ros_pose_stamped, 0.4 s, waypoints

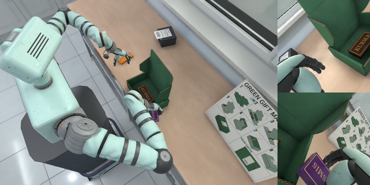R 397 -221 107, -4 -10 -99, 90 -43 1, 50, tips 13 9 105, 18 72 105, 3 72 106. L 415 136 148, -17 -11 -98, -96 26 13, 73, tips 13 4 105, 18 -82 106, 3 -83 106. Base. Camera 165 -501 1021, 23 41 -88, 84 -54 -4
right_pose: {position: {x: 0.3966, y: -0.2210, z: 0.1073}, orientation: {x: 0.846, y: 0.531, z: -0.046, w: 0.033}}
right_gripper: {position: 0.0502}
right_thumb: {thumb_x: 0.0128, thumb_y: 0.0092, thumb_z: 0.1046}
right_index: {index_x: 0.0179, index_y: 0.0719, index_z: 0.1055}
right_middle: {middle_x: 0.0031, middle_y: 0.0721, middle_z: 0.1056}
left_pose: {position: {x: 0.4148, y: 0.1356, z: 0.1476}, orientation: {x: 0.607, y: -0.789, z: -0.008, w: 0.099}}
left_gripper: {position: 0.0733}
left_thumb: {thumb_x: 0.0128, thumb_y: 0.0038, thumb_z: 0.1045}
left_index: {index_x: 0.0176, index_y: -0.0815, index_z: 0.1057}
left_middle: {middle_x: 0.0032, middle_y: -0.0826, middle_z: 0.1055}
base: {forward: 0.0000, left: 0.0000, turn_left: 0.000}

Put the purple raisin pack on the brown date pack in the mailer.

right_pose: {position: {x: 0.3884, y: -0.0617, z: 0.1192}, orientation: {x: 0.715, y: 0.697, z: -0.039, w: 0.038}}
right_gripper: {position: 0.0352}
right_thumb: {thumb_x: 0.0137, thumb_y: 0.0198, thumb_z: 0.1042}
right_index: {index_x: 0.0171, index_y: 0.0643, index_z: 0.1053}
right_middle: {middle_x: 0.0032, middle_y: 0.0683, middle_z: 0.1053}
left_pose: {position: {x: 0.4148, y: 0.1367, z: 0.1473}, orientation: {x: 0.606, y: -0.789, z: -0.008, w: 0.099}}
left_thumb: {thumb_x: 0.0129, thumb_y: 0.0037, thumb_z: 0.1045}
left_index: {index_x: 0.0176, index_y: -0.0817, index_z: 0.1057}
left_middle: {middle_x: 0.0033, middle_y: -0.0828, middle_z: 0.1055}
base: {forward: 0.0002, left: 0.0002, turn_left: 0.000}
